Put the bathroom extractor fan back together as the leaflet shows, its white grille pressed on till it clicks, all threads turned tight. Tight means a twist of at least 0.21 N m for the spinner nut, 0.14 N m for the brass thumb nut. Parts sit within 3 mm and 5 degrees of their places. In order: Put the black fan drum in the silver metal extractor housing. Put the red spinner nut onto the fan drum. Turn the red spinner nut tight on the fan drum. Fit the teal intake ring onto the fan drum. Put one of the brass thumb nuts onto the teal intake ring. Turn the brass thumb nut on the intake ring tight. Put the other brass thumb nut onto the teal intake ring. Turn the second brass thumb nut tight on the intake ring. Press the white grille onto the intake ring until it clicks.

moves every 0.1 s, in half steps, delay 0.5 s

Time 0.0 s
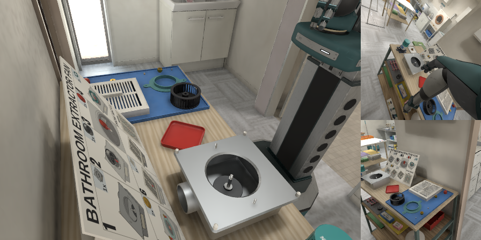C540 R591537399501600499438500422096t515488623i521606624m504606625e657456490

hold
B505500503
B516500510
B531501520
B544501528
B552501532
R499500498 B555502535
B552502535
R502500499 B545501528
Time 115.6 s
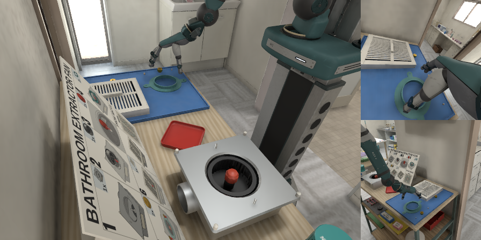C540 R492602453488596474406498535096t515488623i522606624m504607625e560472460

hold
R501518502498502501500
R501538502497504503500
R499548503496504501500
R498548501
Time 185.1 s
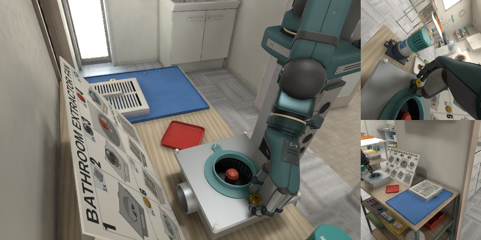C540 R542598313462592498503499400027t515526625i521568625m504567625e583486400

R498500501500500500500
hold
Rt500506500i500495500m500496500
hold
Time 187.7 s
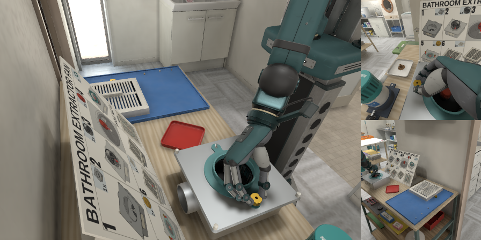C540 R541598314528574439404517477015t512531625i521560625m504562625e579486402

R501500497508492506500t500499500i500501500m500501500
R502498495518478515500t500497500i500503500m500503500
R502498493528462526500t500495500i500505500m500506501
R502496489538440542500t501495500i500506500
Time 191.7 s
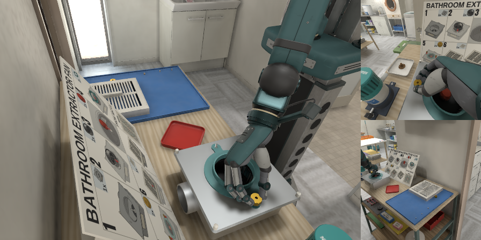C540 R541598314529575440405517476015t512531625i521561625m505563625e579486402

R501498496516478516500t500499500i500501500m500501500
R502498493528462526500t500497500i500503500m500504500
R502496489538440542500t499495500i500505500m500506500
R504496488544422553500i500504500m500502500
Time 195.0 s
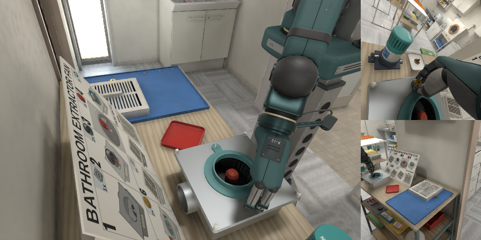C540 R542598313503600495449498414013t514532624i521561625m504559624e581487400

R499502504492514488500
R501502502499502498500
Ri500494498m501494498
hold
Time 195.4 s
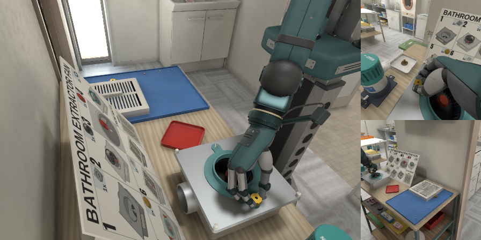C540 R541598314528583452408509462014t515531624i521561625m504561624e580486402

Rt501510497i500496498m500495498
R502502499503496501500t500503499i500499499m499499499
R501502497508492506500t500499500i500501500m499501500
R501500497518478515500t500497500i499503500m500504500
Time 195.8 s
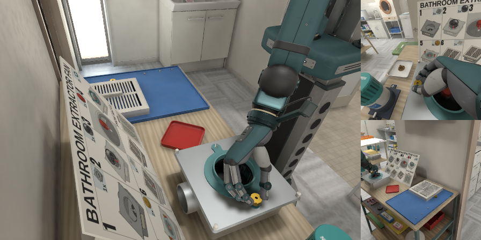C540 R541597314528573437404518478016t516530625i521560625m504563625e579486402

R500498494529460528500t500496500i499505500m500506501
R502496489538440542500
R506496487543422551500
R507496489542414555500t500499500
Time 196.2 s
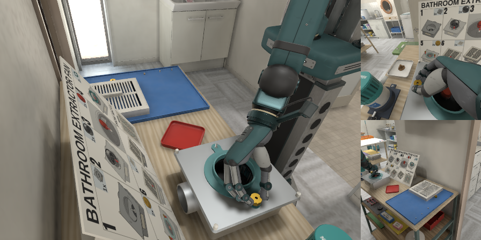C540 R541598314528574439404517476017t516530625i521561625m504562624e579486402

R509496490537410559500i501501500m500499500
R512498492532410561500t499500500m500499500
R513500495524410564500
R513500500515412569500
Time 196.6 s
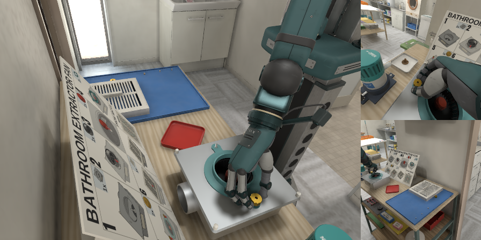C540 R541598314524592469416503445026t516526625i520566625m504568625e580486402

R514502504510418573500t500501500
R513502506503432569500
R510502505499448558500
R506502504499472534500
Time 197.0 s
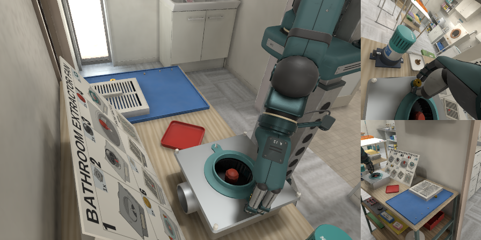C540 R542598313488599501470497405027t515525625i521567625m504567625e582487400

R501502502
hold
R500500500500500500500
hold
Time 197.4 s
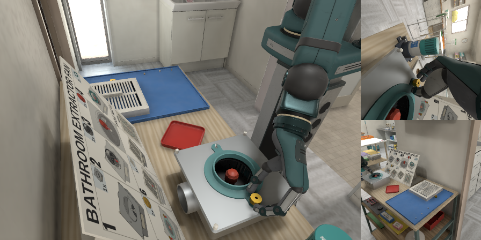C540 R543597313442580486527503404026t515526625i521567625m504567625e585485400

Rt500506500i500496501m500495500
Ri500491501
R498500501501502497500t500505500i500495500m500495500
R497498499501504496500t500500499i500495499m500495500
R497500499501506491500t500505499m500500499
R497500499502514482500t500510497i499492498m500500499
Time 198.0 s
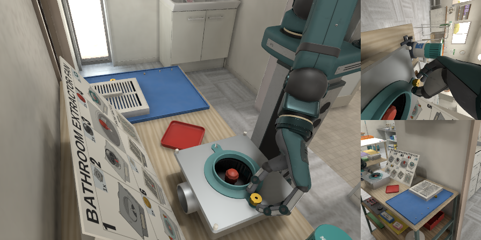C540 R543598313436574481534506406026t515526625i521567625m504567625e586485399

R495498498502526470500t501515496i499490497m500499499
R490496495499548449500
R487498494496570434500i499489496
R486498496488582430500
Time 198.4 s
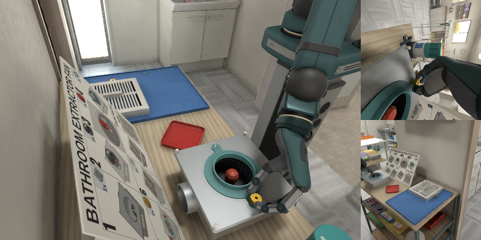C540 R543597313437575482533505406017t515529625i522562626m504561625e585485400

R485500501483588432500i499490497
R487500505474590437500
R487502506466590440500
R491502510461590442500t504513496m500498499
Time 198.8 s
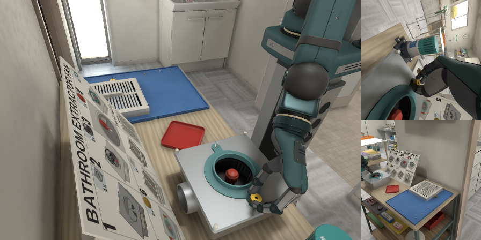C540 R543598313454589495512500401014t514531624i521561626m504560624e584485400

R491502511457586443500
R494504513454580446500
R496504512454568452500t504511497i499491497m500499500
R499502509471540472500t504510498i499493498
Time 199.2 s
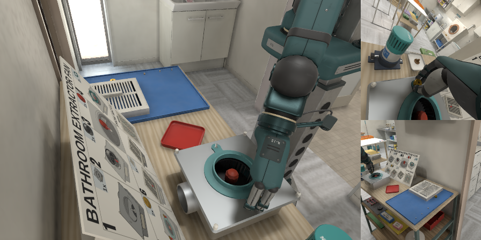C540 R542598313503600495448498414013t513532624i521561626m504560624e581487400

R499502504490514489500t504512497
Rt503514496i500492497m500495499
Rt503515496
Rt502511497i500494498m500497499
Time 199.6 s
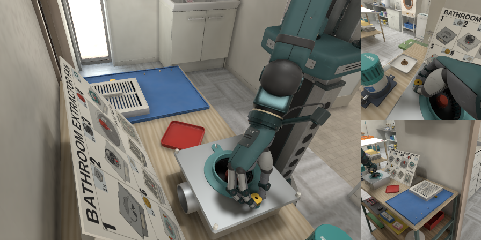C540 R541598314528584453408510462014t514531624i521561626m504561624e580486402

R502502499504496501500t501504499i499498500m500499500
R502502499508490506500t500499500i499502500m500501500
R501500497519476517500t500497500i499504500m500504500
R502498493529460528500t500495500i500505500m500506500
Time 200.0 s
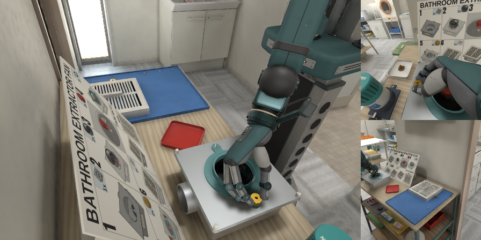C540 R541598314528572437404517478016t515530625i521560626m504562625e579486402

R505496490537440540500i500507500m500508501
R506496487543422551500t500499500i500505500m500507502
R506496487543414557500i500502500m500501501
R509496490537410559500m500498500
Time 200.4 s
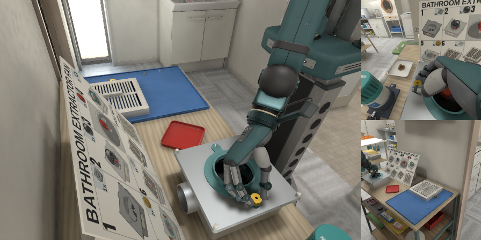C540 R541598314528575440404516475017t515529625i521561626m504562624e579486402

R513498494532410561500
R514500497526410563500
R513502500517412568500t500501500
R514502504508418573500
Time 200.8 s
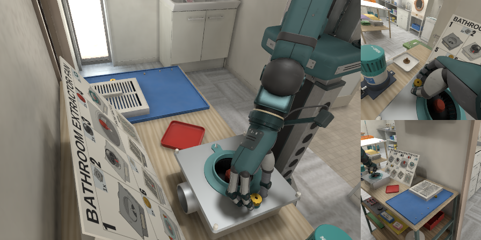C540 R541598313521594475421501439029t515525625i521568626m504570625e580486401

R512502504503430569500
R510502505499448558500
R505502502498472532500
R501500502499492511500
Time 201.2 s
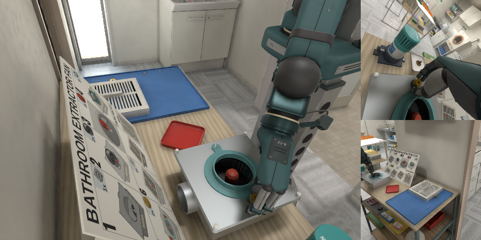C540 R542598313481598502479498402027t515525625i521568626m504568625e582487400

hold
R498500501500500500500
hold
Rt500506500i500493500m500495500
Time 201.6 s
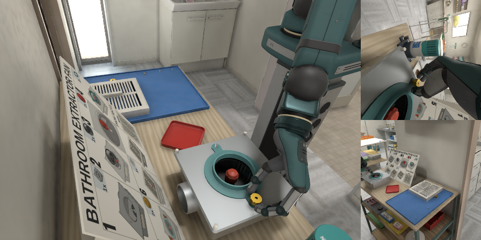C540 R543598313439577484531504405026t516526625i521568626m504568625e585485400

hold
R500500500499502498500t499506499i500493499m500495500
R500500500501504496500t499500499i500498499m500495500
R500500500501506491500t500503499i500497499m500500499
R497500499502514482500t501508498i500494498m500500499
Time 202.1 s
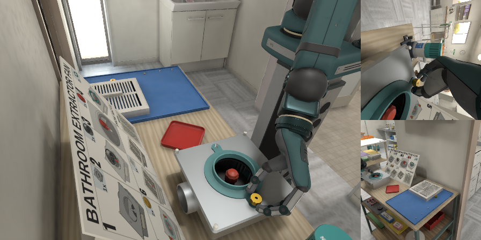C540 R543597313436574481534506406026t516526625i521568626m504568625e585485399

R495498498502528468500t501513497i500491498m500499499
R492496496499548449500t502515496i500489497m500497499
R490498495497568436500
R486498496490580429500
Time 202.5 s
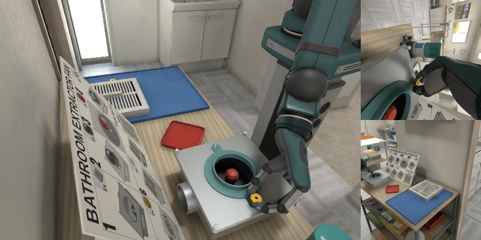C540 R543598313437575482533505406018t515529625i521563626m504562625e585485399

R487500500483588432500t504513496
R489500504474590437500t505513497
R489502506466590440500
R490502508461590442500t507513497
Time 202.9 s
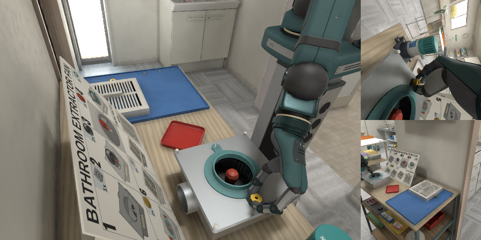C540 R542598313455589494512500401014t514531624i521562626m504560624e584485400

R493502511455588444500
R496504512452580447500
R497504510454568452500
R498502507471540472500
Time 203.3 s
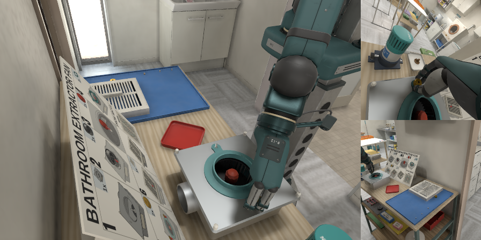C540 R542598313503600495449498414013t512532624i522561626m504560624e581487400

R501502502490514491500
hold
Rt507515495i499492497
R502502499500500500500t505512497i499494498m500497500
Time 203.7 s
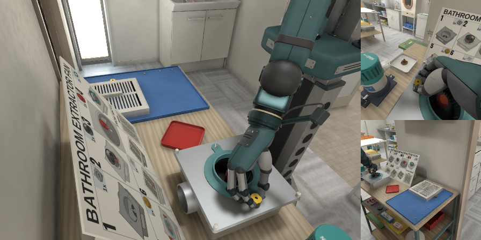C540 R541598314528584453408510462014t514532625i522561626m504561624e580486402

R502502499503498501500t502504499i500498499m500499500
R503500497506492504500t499499500i500501500m500501500
R502500495516478516500t500497500i500503500m500504500
R504498492529460528500t500495500i500505500m500506500
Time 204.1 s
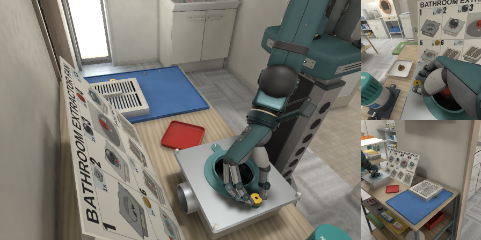C540 R541598314528573438404518477016t514530625i522560626m504562624e579486402

R504496488540440541500i500507499m500509501
R504496486543422551500t501498500i500505500m499509502
R506496487542414555500t501500499i500502500m499501501
R509496490537410559500t501501499m500497500
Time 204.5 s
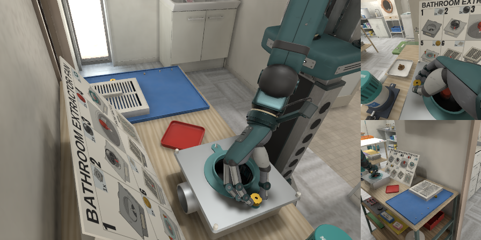C540 R541598314528575440404516475017t514529625i522561626m505562624e579486402

R513498494530410562500m500496500
R514500497524410564500
R513500500517412568500
R514502504510418573500
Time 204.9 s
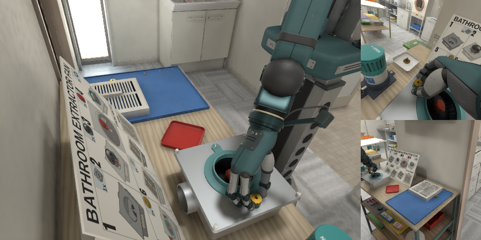C540 R541598313521594475421502439029t514525625i522568625m504571625e580486401

R513502506502432567500
R508502506499448558500
R505502502499470534500
hold
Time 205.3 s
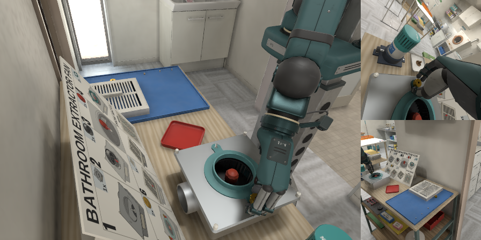C540 R542598313481598501479497402027t515526624i522568625m504568625e582487400

hold
R499500503500500500500
hold
Rt500505500i500495500m500495500
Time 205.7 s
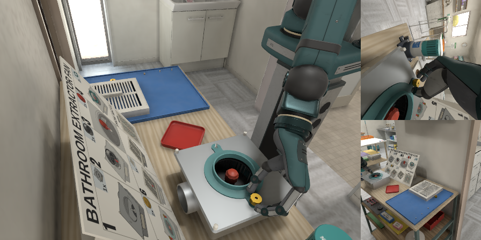C540 R543598313439577484531504405027t515526624i522568625m504568625e585485400

Rt500510500
R500500500499502498500t500506500i499495500m500495500
R500500500501504496500t500498500i499495500m500495500
R499500498501506491500t501502500i500499500m500499500
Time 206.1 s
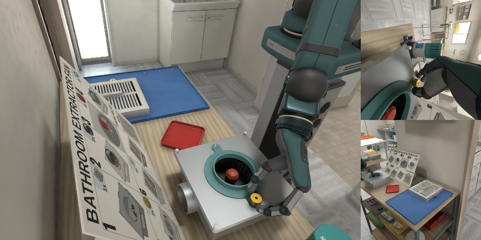C540 R543598313436574481534506406027t515526624i522568625m504568625e586485399

R497500497502516480500t501508498i500496498m500499499
R495498498502528468500t502514496i500494497m500499498
R490496495499548449500t502515496i500493498m500498499
R489498493497568436500
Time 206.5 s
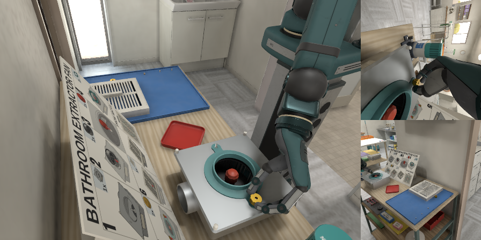C540 R543598313436574481534506406018t515530625i521563625m504563625e586485399

R488498496489580432500
R487498498483588432500i499493498
R488500502473590435500
R489502506466590440500
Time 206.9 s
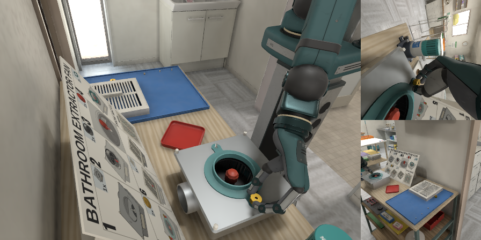C540 R543598313446583489523502403015t514531624i521562625m504561624e585485400

R490502508461590442500
R491504510455588444500
R493504511452580447500t505512496
R496504512454568452500
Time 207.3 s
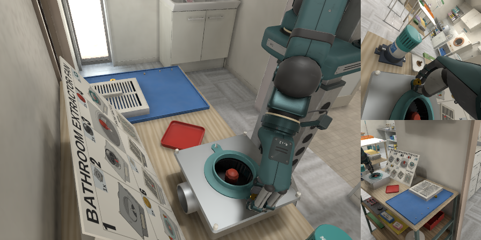C540 R542598313492600500465498406013t513532624i522562625m504560624e582487400

R496504508471540470500
R499504503490514489500
hold
Ri499495498m500495498
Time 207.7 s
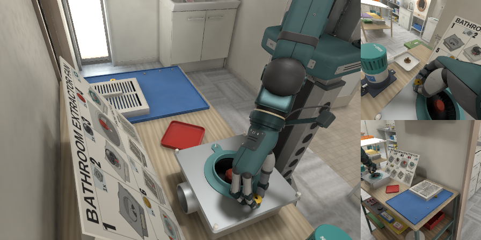C540 R542598314526590465414505450014t513532624i521562625m504561624e580486402

Rt503511497i500496499m500496499
R502504499505496502500t501504500i500499500m500499500
R502502499508490506500t500499500i500501500m500501500
R501502497518478515500t500497500i500503500m500504500
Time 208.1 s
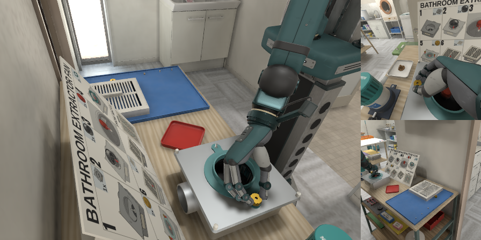C540 R541598314528573437404518478016t514530624i521561625m504563625e579486402

R502500493529460528500t500496499i500504500m500505500
R503498490538438542500
R504496488544422553500t500498500m500504501
R506496487543414557500i500501500m500501501
R509496490537410557500t501500500i500502500
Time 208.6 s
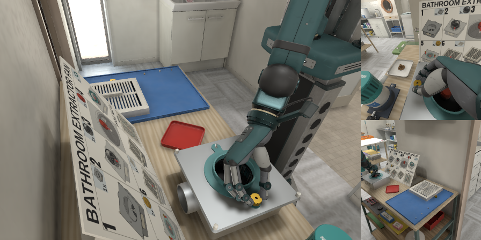C540 R541598314528575440404516475017t514529625i521561625m504562625e579486402

R513498494532410561500
R514500497524410564500
R515502499515414569500
R516502503510418573500
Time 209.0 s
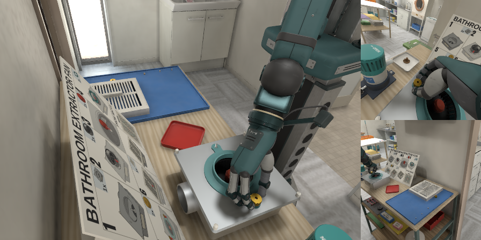C540 R541598314521594475421501439025t514526624i521565625m504567625e580486401

R512502504505432568500
R508502506499448558500
R506502504499472534500
R501500502499490511500
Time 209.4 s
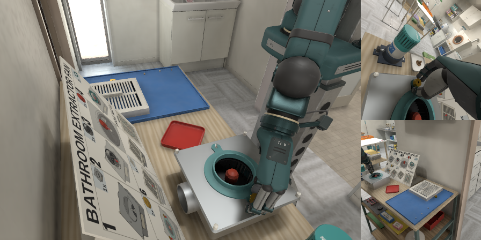C540 R542598313481598501479497402026t515526624i521567625m504567625e582487400

hold
R498502501500500500500
hold
R500500500t500505500i500496500m500495500
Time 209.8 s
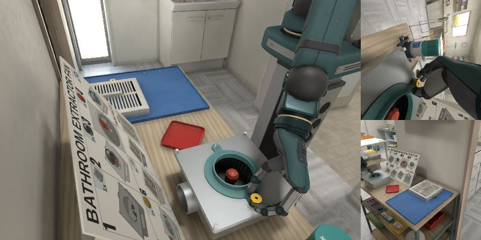C540 R543598313439577484531504405026t515526624i521567625m504567625e585485400

Rt500510500
R500498500499502498500t500504500i500495500m500495500
R500498500501504496500t500498500i500495500m500495500
R499500498501506491500t500501500i500499500m500499500
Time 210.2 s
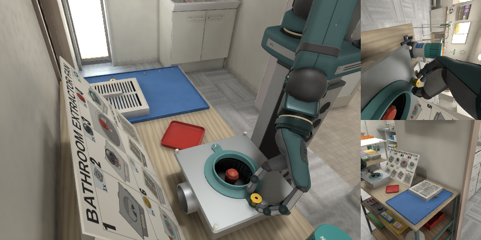C540 R543598313436574481534506406026t515526624i521567625m504567625e585485399

R497500499502516480500t501508498i499497499m500500499
R495498498502528468500t501514497i499495498m500499499
R490496495499548449500t502515496i500493498m500497499
R489498493497568436500t502513496i500493497
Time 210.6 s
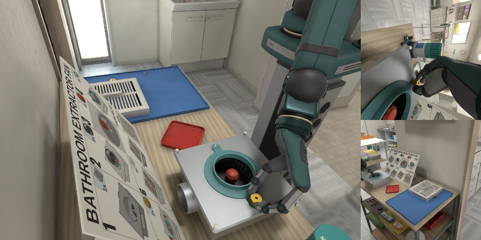C540 R543598313436574481534505406018t515530625i521564625m504562625e585485399

R488498496491580431500i500492498m500497499
R487500500483588432500
R488500502473590435500t504513497
R489502506466590440500
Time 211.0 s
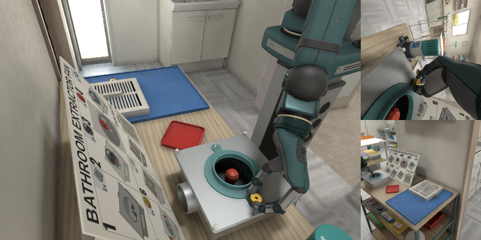C540 R543598313446583489523502403015t514531624i521562625m504561625e585485400

R491502510461590442500
R493504511455588444500
R495504510452580447500t506512496i499492497
R497504510454568452500
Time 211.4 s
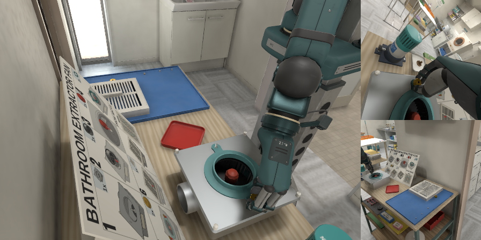C540 R542598313492600501465498407013t513532624i522562625m504559624e582487400

R498504507471540470500
R501504502490514489500
Rt507515496i499495498
hold
